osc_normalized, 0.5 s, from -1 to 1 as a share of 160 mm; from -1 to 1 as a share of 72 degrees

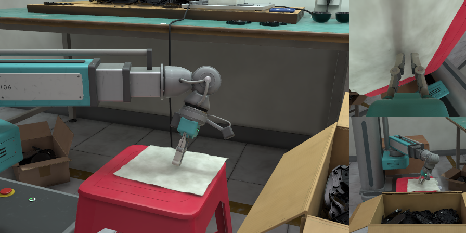R 205 -500 481, -42 18 -89, -91 -13 40, 10. Camera -539 -773 863, 88 33 -33, 36 -93 1

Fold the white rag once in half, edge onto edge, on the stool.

[0.466, -0.245, 0.079, -0.103, 0.127, -0.034, -0.07]
